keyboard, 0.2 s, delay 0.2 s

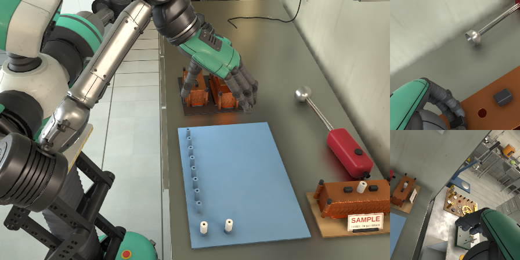R 44 413 538, 0 100 0, 98 0 -18, 96, tips 15 -12 123, 21 106 124, 4 106 125, -13 107 122, -28 104 102. L 129 862 1351, 6 99 -13, -99 4 -14, 8, tips 15 -36 124, 24 -59 125, 7 -59 125, -10 -43 56, -22 -42 51. Base. Camera 990, 1 68 73, 100 -1 0

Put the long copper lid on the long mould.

L> x8
